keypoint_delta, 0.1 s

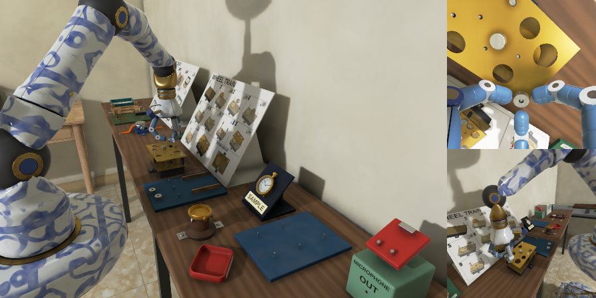R -185 372 973, 0 100 -1, -57 1 82, 26, tips 0 -21 132, 18 11 133, -18 10 133. Base. Camera 1303, 0 38 92, 100 1 0

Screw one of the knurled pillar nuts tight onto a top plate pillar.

R500500500519501515481501486t500500500i500500500m500500500 B500500500
